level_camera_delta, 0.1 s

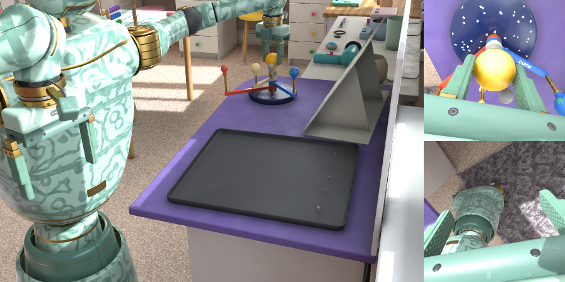R -251 375 632, 0 100 0, -60 0 -80, 110. L 180 536 1592, 1 100 -1, 71 -1 -71, 48. Base. Camera 671, -2 47 88, 100 5 0

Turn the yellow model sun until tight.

R500501501 L500500500501556499496 B500500500
